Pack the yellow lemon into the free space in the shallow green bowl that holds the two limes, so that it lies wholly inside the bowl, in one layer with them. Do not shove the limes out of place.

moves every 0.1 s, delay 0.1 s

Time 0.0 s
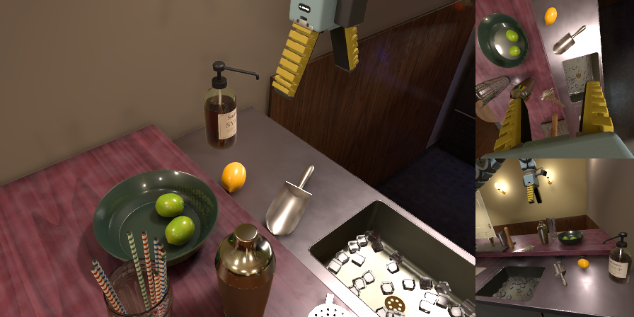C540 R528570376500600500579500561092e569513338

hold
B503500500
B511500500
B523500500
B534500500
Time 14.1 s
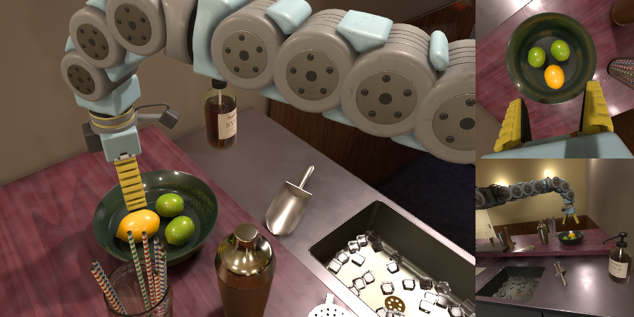C540 R455619374500600500539500408092e506545352

done
